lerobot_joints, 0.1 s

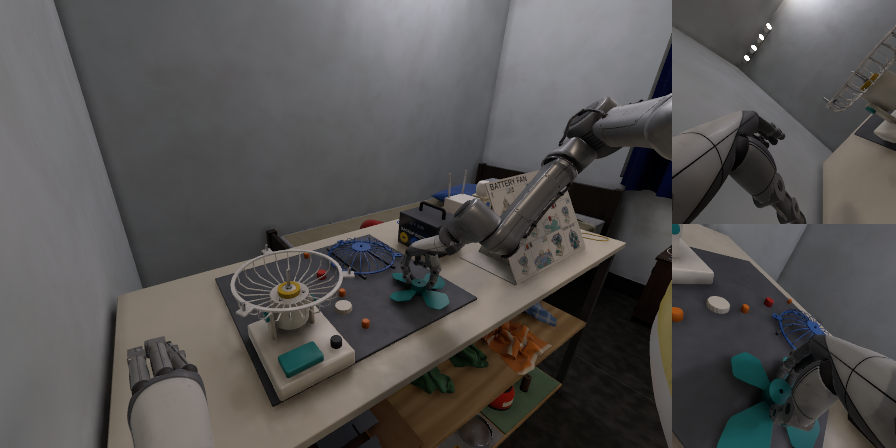R joints 44 80 -94 125 2 -50 104, 496 -352 41, 0 0 -100, 100 -6 0, 35, tips 14 23 134, 26 75 136, 7 74 136, -11 43 71. L joints -15 18 -15 125 -13 -17 14, 544 255 157, 81 -3 -59, -56 29 -78, 104, tips 9 10 133, 25 -112 135, 7 -113 135, -11 -113 131. Torso joints 761. Base. Camera 210 315 507, 60 -69 -39, -76 -65 -1
{"right_j1.pos": 43.6, "right_j2.pos": 80.1, "right_j3.pos": -94.1, "right_j4.pos": 124.8, "right_j5.pos": 2.4, "right_j6.pos": -50.2, "right_j7.pos": 103.7, "right_grip.pos": 34, "right_thumb_x.pos": 14.0, "right_thumb_y.pos": 22.9, "right_thumb_z.pos": 134.0, "right_index_x.pos": 25.8, "right_index_y.pos": 74.9, "right_index_z.pos": 135.6, "right_middle_x.pos": 6.7, "right_middle_y.pos": 73.8, "right_middle_z.pos": 135.6, "right_ring_x.pos": -10.8, "right_ring_y.pos": 43.4, "right_ring_z.pos": 71.2, "left_j1.pos": -14.6, "left_j2.pos": 18.3, "left_j3.pos": -15.0, "left_j4.pos": 124.9, "left_j5.pos": -13.5, "left_j6.pos": -17.5, "left_j7.pos": 14.4, "left_grip.pos": 100, "left_thumb_x.pos": 8.8, "left_thumb_y.pos": 9.9, "left_thumb_z.pos": 133.1, "left_index_x.pos": 24.9, "left_index_y.pos": -112.4, "left_index_z.pos": 134.9, "left_middle_x.pos": 6.5, "left_middle_y.pos": -112.6, "left_middle_z.pos": 135.3, "left_ring_x.pos": -11.4, "left_ring_y.pos": -113.2, "left_ring_z.pos": 131.3, "t1.pos": 761.5, "forward.pos": 0.0, "left.pos": 0.0, "turn_left.pos": 0.0}

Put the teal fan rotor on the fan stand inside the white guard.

{"right_j1.pos": 43.7, "right_j2.pos": 80.2, "right_j3.pos": -94.1, "right_j4.pos": 124.9, "right_j5.pos": 2.5, "right_j6.pos": -50.2, "right_j7.pos": 103.6, "right_grip.pos": 16, "right_thumb_x.pos": 16.6, "right_thumb_y.pos": 48.3, "right_thumb_z.pos": 127.0, "right_index_x.pos": 24.2, "right_index_y.pos": 62.5, "right_index_z.pos": 132.5, "right_middle_x.pos": 6.7, "right_middle_y.pos": 63.7, "right_middle_z.pos": 131.5, "right_ring_x.pos": -10.8, "right_ring_y.pos": 43.4, "right_ring_z.pos": 68.2, "left_j1.pos": -14.6, "left_j2.pos": 18.3, "left_j3.pos": -15.0, "left_j4.pos": 124.9, "left_j5.pos": -13.5, "left_j6.pos": -17.5, "left_j7.pos": 14.4, "left_grip.pos": 100, "left_thumb_x.pos": 8.8, "left_thumb_y.pos": 9.9, "left_thumb_z.pos": 133.1, "left_index_x.pos": 24.9, "left_index_y.pos": -112.5, "left_index_z.pos": 134.8, "left_middle_x.pos": 6.5, "left_middle_y.pos": -112.5, "left_middle_z.pos": 135.3, "left_ring_x.pos": -11.4, "left_ring_y.pos": -113.2, "left_ring_z.pos": 131.3, "t1.pos": 761.5, "forward.pos": 0.0, "left.pos": 0.0, "turn_left.pos": 0.0}
